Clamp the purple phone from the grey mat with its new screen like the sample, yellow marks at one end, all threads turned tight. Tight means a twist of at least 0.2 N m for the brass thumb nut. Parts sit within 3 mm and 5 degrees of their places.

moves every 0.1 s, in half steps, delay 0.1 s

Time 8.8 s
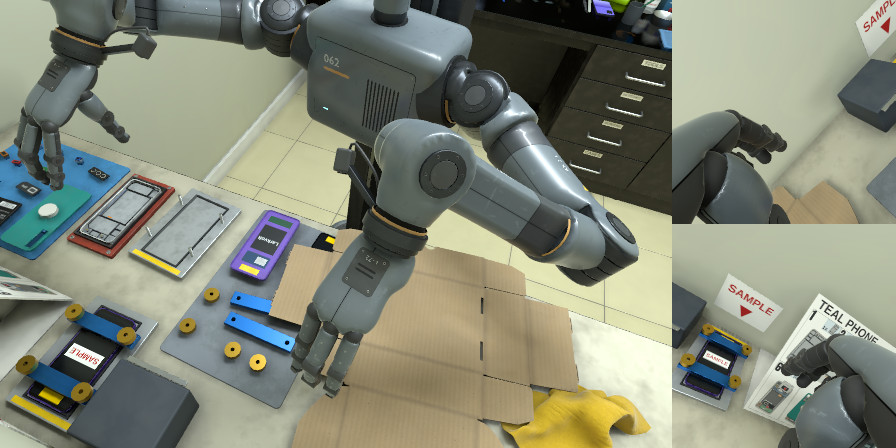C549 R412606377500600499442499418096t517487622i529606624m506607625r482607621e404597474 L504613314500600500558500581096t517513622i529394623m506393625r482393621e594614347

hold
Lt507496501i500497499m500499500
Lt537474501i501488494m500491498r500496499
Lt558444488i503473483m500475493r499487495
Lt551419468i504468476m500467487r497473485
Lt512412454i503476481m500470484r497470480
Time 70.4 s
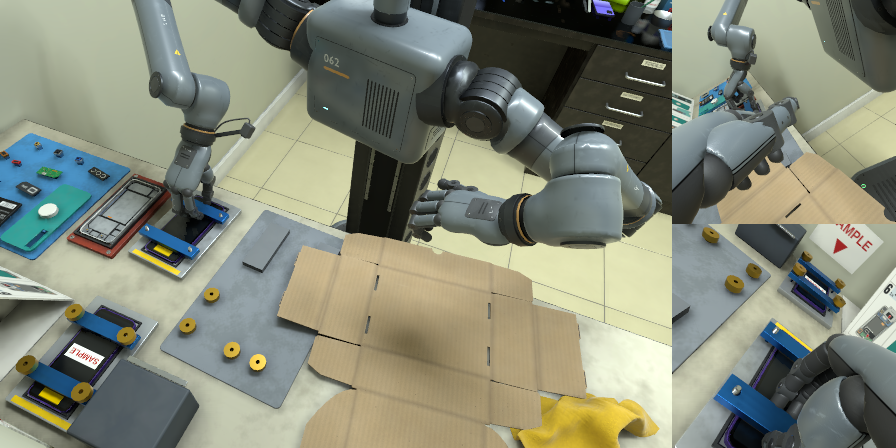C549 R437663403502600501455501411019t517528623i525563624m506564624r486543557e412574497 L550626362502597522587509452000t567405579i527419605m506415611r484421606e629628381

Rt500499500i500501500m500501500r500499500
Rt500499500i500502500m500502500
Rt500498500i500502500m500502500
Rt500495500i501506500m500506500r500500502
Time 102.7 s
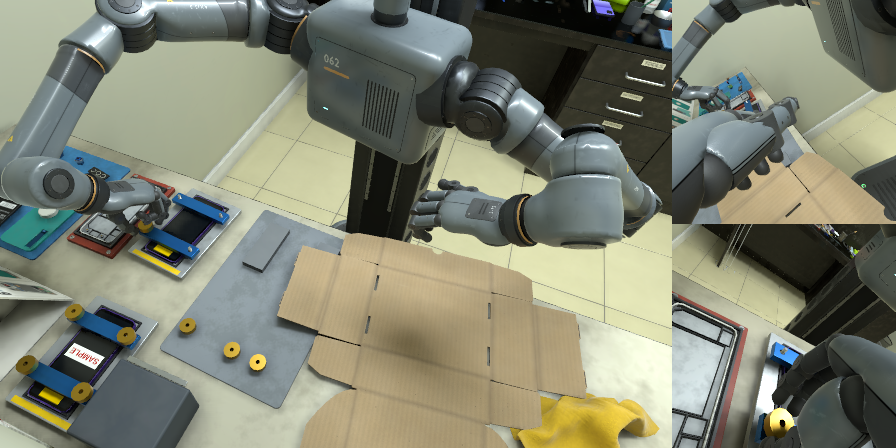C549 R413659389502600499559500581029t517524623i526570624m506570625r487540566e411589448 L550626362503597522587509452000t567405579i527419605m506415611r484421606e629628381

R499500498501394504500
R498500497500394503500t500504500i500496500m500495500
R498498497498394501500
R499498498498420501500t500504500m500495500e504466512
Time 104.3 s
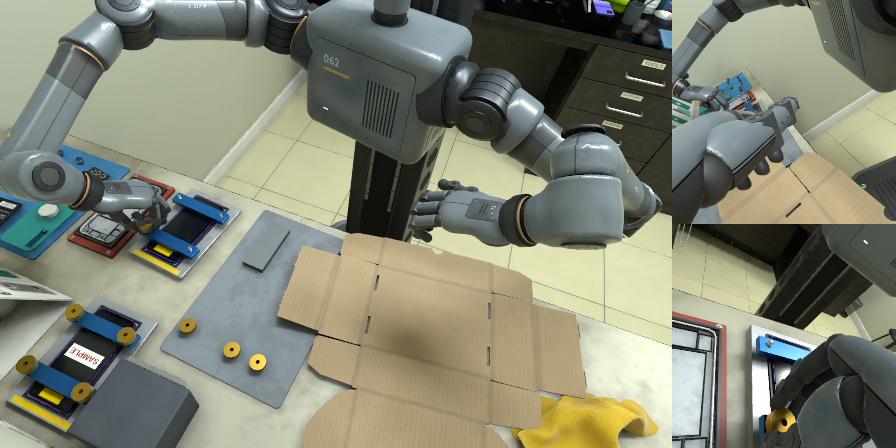C549 R413659389500600500588500548017t517529623i525562624m506564625r487540561e408591455 L550626362502597522587509452000t567405579i527419605m506415611r484421606e629628381

R501498502498606501500e487484594
R501498502498606501500m500488495r500501498
R501500502500606500500
R501500502500604500500
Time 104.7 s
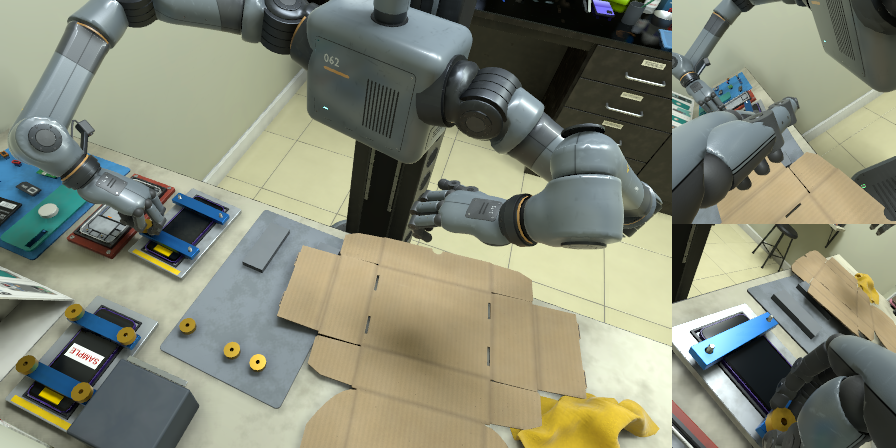C549 R413659389500600501592501460017t517530623i525563624m506564625r487541558e405588478 L550626362502597522587509452000t567405579i527419605m506415611r484421606e629628381

R502500499500604503500r500502499
R502500499500598503500t501509498i500496499m500494498r500501500
R502500499498586501500t499500500i500499500m500500501r500499500e518464541
R500500500498576501500t500499500i500501500m500501500r500499501
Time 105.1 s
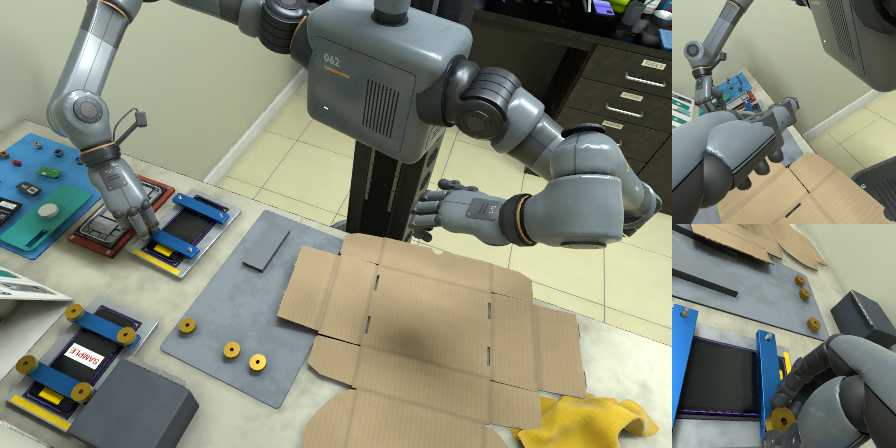C549 R414659389500600501547501412018t517529623i525563624m506564625r487542557e408584490 L550626362502597522587509452000t567405579i527419605m506415611r484421606e629628381

R500500500498552501500t500499500i500502500m500502500
R500500500500522500500t500498500i500502500m500502499
Rt500498500i500503500m500503500
R500500500500500500500t500498500m500502500
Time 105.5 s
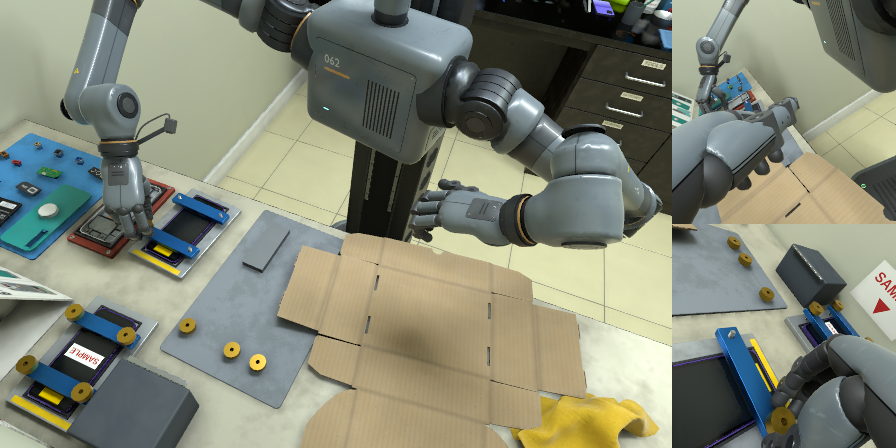C549 R414659388500600500510500400023t516527623i525566624m506567625r487541557e410578493 L550626362502597522587509452000t567405579i527419605m506415611r484421606e629628381

Ri500502500
Ri500501500m500502500r500499502
Rm500501500r500499505
R500500500500490500500t500499500i500501501r500499506
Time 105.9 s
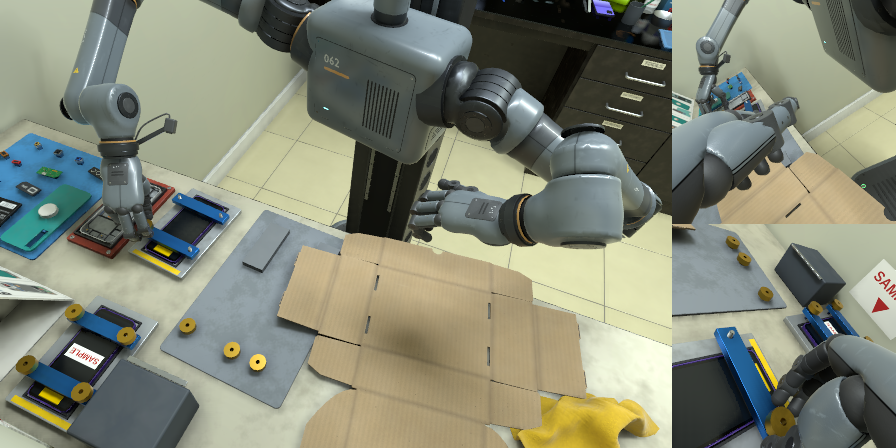C549 R414659388500600500510500400027t516525623i525568624m506569625r487541559e410578493 L550626362502597522587509452000t567405579i527419605m506415611r484421606e629628381

R501500502500462500500r500500506
R500498503500434500500t500504500i500498500m500495499r500500505
R498498501499424498500i500495500m500494500
R499498498499432498500
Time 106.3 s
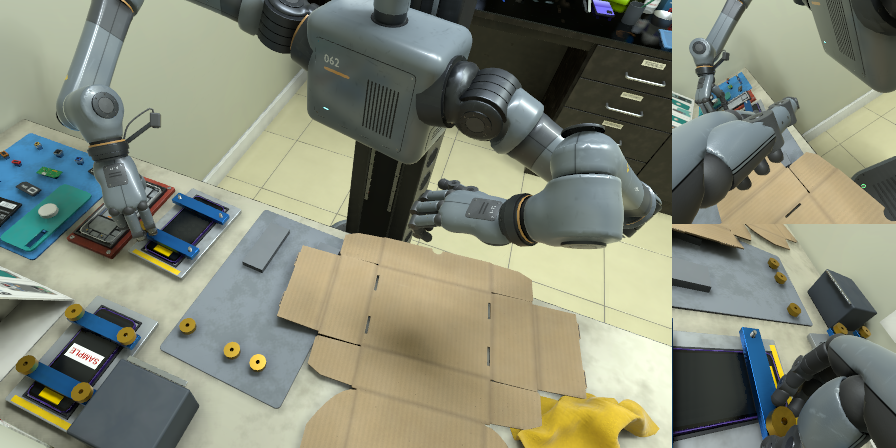C549 R414659389500600500549500413022t516527623i525566624m506566625r487540566e408583490 L550626362502597522587509452000t567405579i527419605m506415611r484421606e629628381

R500500500500462500500t500504500i500496500m500501500
R500500500500498500500t500505499i500499500m500498499
R500502500500538500500t501513496i500495498m500494497r500500497
R500502500501566502500t501510498i500496499m500495499r500500498
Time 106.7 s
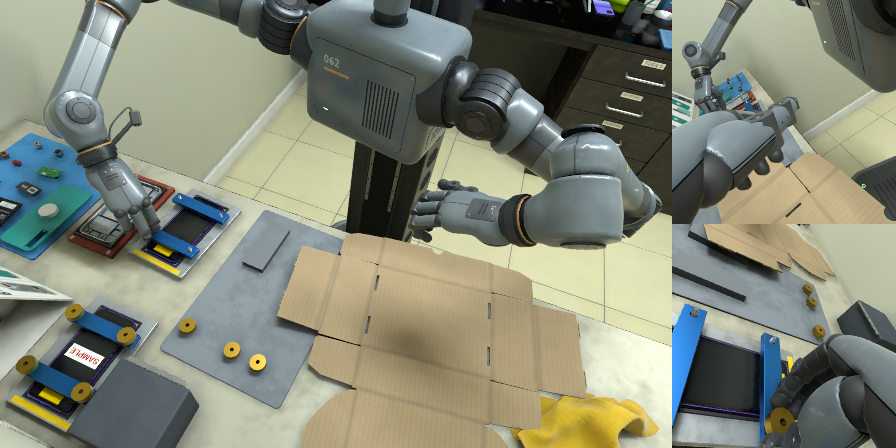C549 R414659389500600501558500418021t516528624i525565625m506565625r487540567e407584488 L550626362502597522587509452000t567405579i527419605m506415611r484421606e629628381

R502502499501576502500t501501500i500499500m500499500r500500501
R500502497498566501500t500497501i500501501m500501501r500500502
R500500497498538501500t500497500i500502500m500502500
Rt500497500i500503500m500503500
